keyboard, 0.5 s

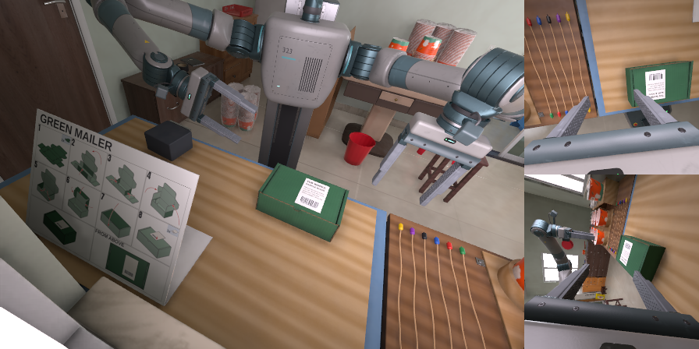R -7 340 568, 90 34 -28, -33 94 11, 100. L 363 353 386, -7 100 3, -91 -7 40, 100. Base. Camera 585, 8 67 74, 99 -13 0

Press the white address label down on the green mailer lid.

esc
